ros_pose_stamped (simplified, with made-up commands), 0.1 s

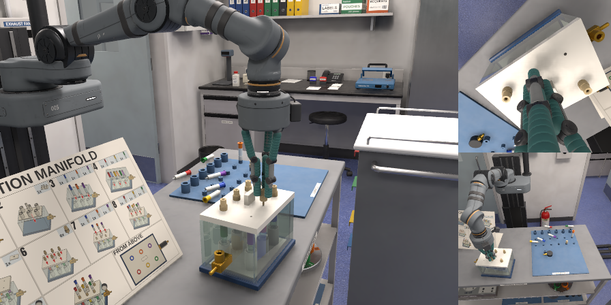R 720 -35 175, 0 0 -100, 4 -100 0, 11. Base. Camera 967 -756 509, -39 87 -31, 92 40 -3
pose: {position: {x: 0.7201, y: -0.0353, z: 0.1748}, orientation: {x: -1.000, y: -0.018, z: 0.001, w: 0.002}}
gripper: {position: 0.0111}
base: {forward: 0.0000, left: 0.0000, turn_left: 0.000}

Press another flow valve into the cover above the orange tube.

pose: {position: {x: 0.7199, y: -0.0352, z: 0.1652}, orientation: {x: -1.000, y: -0.018, z: 0.000, w: 0.002}}
gripper: {position: 0.0003}
